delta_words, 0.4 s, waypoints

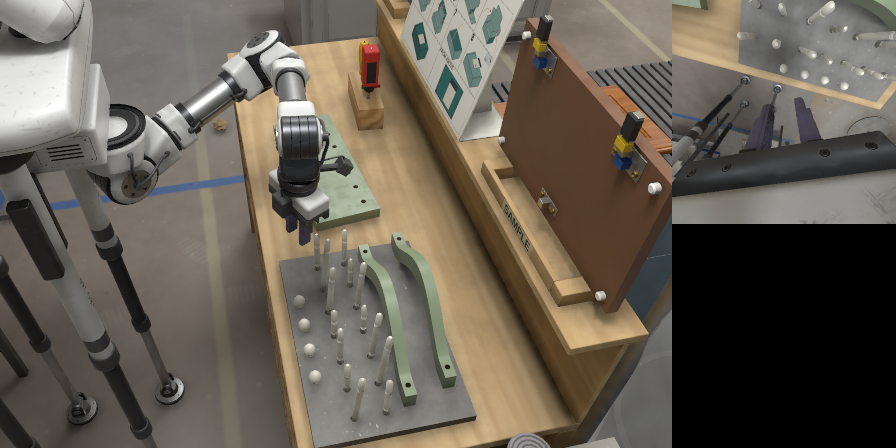R -68 821 769, -5 100 5, 64 7 -77, 28. Camera 1079, 0 72 69, 100 0 0

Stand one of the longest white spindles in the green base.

R right 53 down 44 away 41 tipaway 2 ccw 11 tipleft 1 open 1
